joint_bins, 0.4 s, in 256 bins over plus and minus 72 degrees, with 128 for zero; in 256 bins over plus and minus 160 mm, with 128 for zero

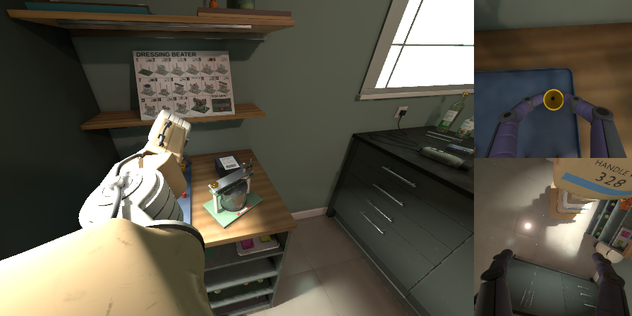R joints 170 19 -119 103 -84 71 67, 256 -202 425, 0 0 -100, 0 100 0, 126, tips 0 -74 146, 0 74 147. L joints 101 68 136 42 29 16 -61, 179 899 45, 14 48 -87, 96 -29 0, 26, tips 0 23 145, 0 -20 146. Torso joints 533. Base. Head 61 31. Camera 61 82 566, 42 75 -52, 87 -49 0

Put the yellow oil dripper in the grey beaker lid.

128 128 128 128 128 128 128 255 128 128 128 128 128 128 140 123 112 137 131 125 129 23 128 128 128 128 129 128 128 128 128 128 128 128
